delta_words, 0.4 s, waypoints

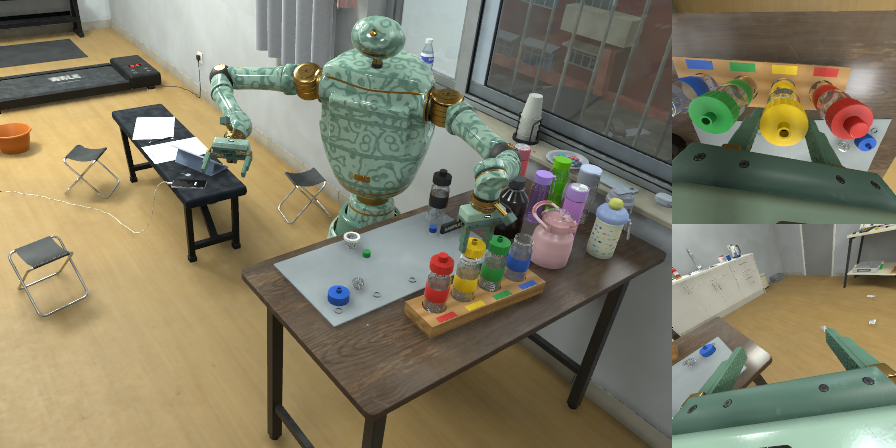R -287 864 1623, -11 30 -95, -99 1 12, 110. L 413 883 1312, -2 100 1, -93 -1 -36, 59. Base. Camera 1840, 3 54 84, 100 -6 0

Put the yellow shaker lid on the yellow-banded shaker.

R right 0 L left 2 down 7 away 2 tipaway 0 close 10 B500500500
